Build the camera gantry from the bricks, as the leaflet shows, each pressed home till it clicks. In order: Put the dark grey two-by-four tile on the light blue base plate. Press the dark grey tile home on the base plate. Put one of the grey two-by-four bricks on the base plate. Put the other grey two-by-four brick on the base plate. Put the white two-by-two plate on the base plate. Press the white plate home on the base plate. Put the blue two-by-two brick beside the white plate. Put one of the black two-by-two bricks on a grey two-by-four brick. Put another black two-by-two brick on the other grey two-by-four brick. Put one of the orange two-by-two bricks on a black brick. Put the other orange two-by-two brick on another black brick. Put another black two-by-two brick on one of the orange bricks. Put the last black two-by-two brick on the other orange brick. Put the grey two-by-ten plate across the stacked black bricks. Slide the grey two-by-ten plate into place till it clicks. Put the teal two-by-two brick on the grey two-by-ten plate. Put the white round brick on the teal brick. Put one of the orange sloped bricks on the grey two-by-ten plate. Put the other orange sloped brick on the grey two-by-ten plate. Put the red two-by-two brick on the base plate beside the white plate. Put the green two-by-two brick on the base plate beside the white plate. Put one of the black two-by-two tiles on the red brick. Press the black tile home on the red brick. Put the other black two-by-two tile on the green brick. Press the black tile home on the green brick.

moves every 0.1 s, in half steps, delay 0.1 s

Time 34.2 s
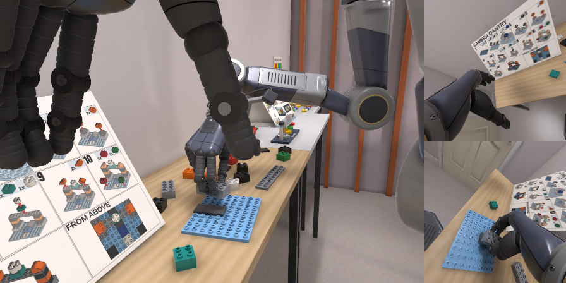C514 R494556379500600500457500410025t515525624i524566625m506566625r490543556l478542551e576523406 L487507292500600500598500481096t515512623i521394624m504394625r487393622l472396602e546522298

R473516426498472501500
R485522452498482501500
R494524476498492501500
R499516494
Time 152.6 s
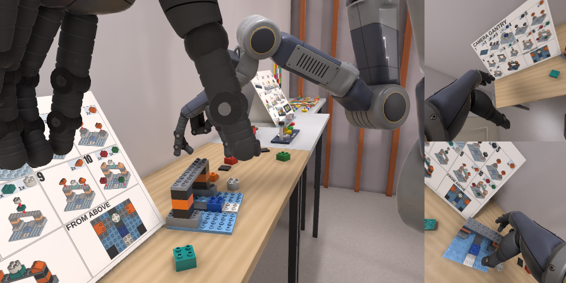C514 R491538387502600500405501530089t515493624i521604625m504590626r490540566l479539559e582522398 L487507292500600500598500481096t515512623i521394624m504394625r487393622l472396602e546522298

hold
hold
hold
hold
R514496516
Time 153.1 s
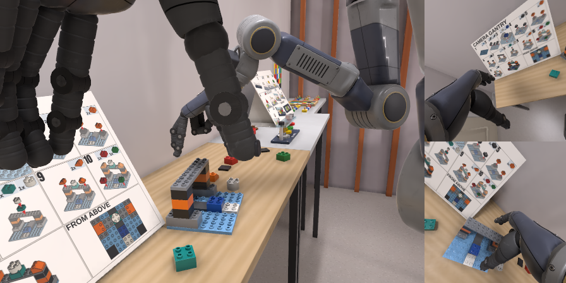C514 R491538387501600500405501530096t515487623i523602626m506607626r490540566l479539559e582522398 L487507292500600500598500481096t515512623i521394624m504394625r487393622l472396602e546522298

R526492532500498500500
R534490546500496500500
R537490552
R530492541500498500500
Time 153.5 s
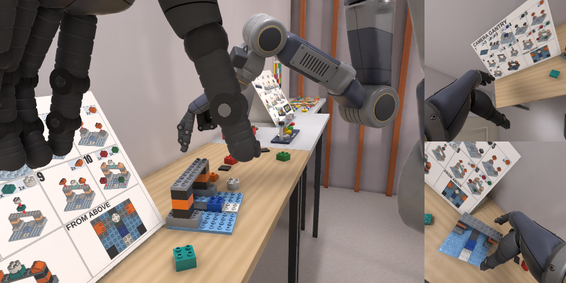C514 R495537393501600501404501528096t515488623i523602626m506607626r490540566l479539559e583523412 L487507292500600500598500481096t515512623i521394624m504394625r487393622l472396602e546522298

R521494528
R512496512
hold
R502500499
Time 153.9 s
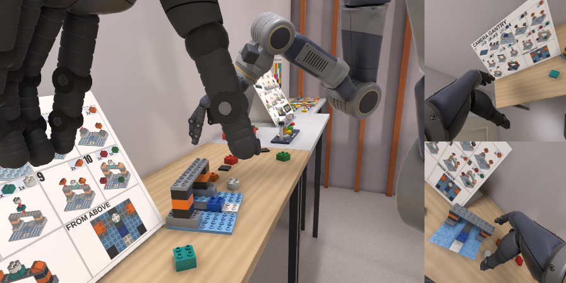C514 R499535400501600500404501528096t515488623i523602626m506607626r490540566l479539559e585520427 L487507292500600500598500481096t515512623i521394624m504394625r487393622l472396602e546522298

hold
hold
hold
hold
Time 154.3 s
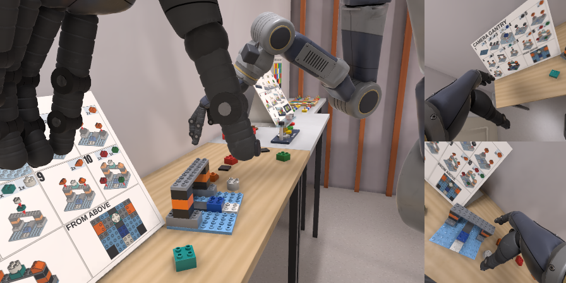C514 R499535400502600501404501528096t515488623i523602626m506607626r490540566l479539559e585520427 L487507292500600500598500481096t515512623i521394624m504394625r487393622l472396602e546522298

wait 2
B496505500
B489517499
B482529498
B478533498
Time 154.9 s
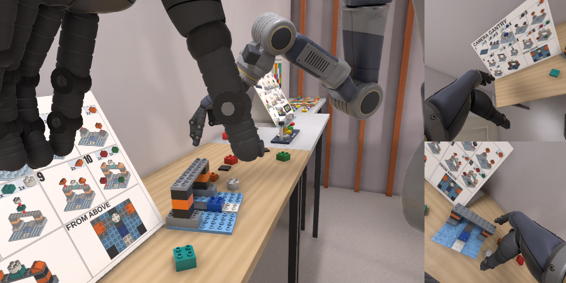C514 R501536397502600500404502528096t515488623i523602626m506607626r490540566l479539559e588520420 L489507289500600499598500480096t515512623i521394624m504394625r487393622l472396602e549522291

B480529498
B488518499
hold
hold
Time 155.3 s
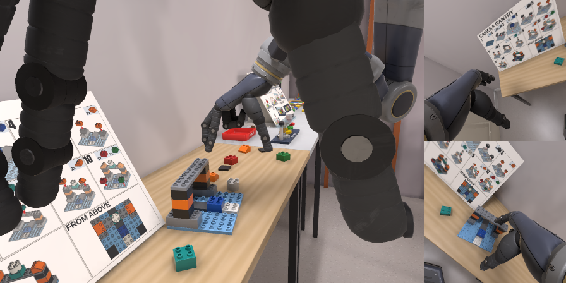C514 R508535381501600501404501528096t515488623i523602626m506607626r490540566l479539559e592520410 L495507273500600501598500480096t515512623i521394624m504394625r487393622l472396602e553522281

hold
hold
hold
hold
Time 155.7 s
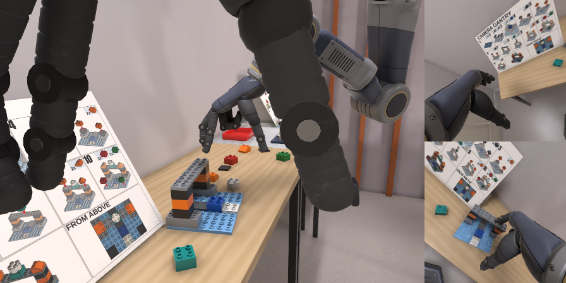C514 R506536386502600500404502528096t515488623i523602625m506607626r490540566l479539559e592520411 L493507278500600500598500480096t515512623i521394624m504394625r487393622l472396602e553522282

hold
hold
hold
hold
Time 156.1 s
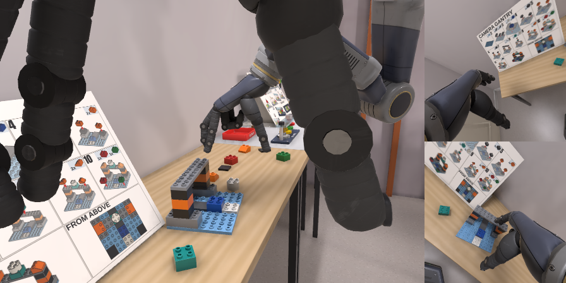C514 R507535384502600501404501528096t515488623i523602625m506607626r490540566l479539559e592520411 L494507276500600500598500480096t515512623i521394624m504394625r487393622l472396602e553522282

hold
hold
hold
hold
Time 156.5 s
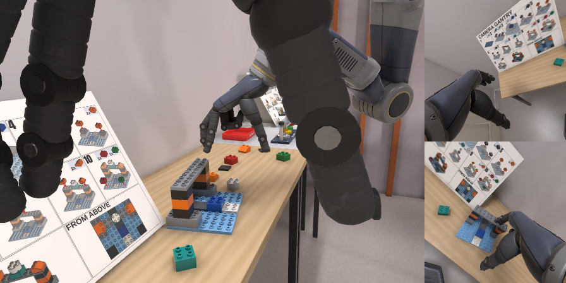C514 R507535384502600501404501528096t515488623i523602625m506607626r490540566l479539559e592520411 L494507276500600500598500480096t515512623i521394624m504394625r487393622l472396602e553522282

hold
hold
hold
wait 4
Re497498508
